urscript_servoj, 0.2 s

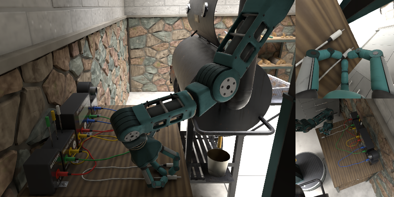R joints -18 28 55 -27 -107 -110, 390 89 887, -59 6 -81, -32 90 30, 16, tips 0 -17 136, 15 8 136, -13 8 136. Torso joints 814. Base. Camera 493 626 1354, -8 -93 -37, -100 9 -2
servoj([-0.3170, 0.4881, 0.9521, -0.4672, -1.8647, -1.9136])
rq_move(228)
set_thumb([0.000, -0.017, 0.136])
set_index([0.015, 0.008, 0.136])
set_middle([-0.013, 0.008, 0.136])
set_torso([0.814])
set_base([0.000, 0.000, 0.0000])

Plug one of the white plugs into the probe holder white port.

servoj([-0.3166, 0.4882, 0.9489, -0.4669, -1.8633, -1.9131])
rq_move(225)
set_index([0.015, 0.009, 0.137])
set_middle([-0.015, 0.009, 0.137])
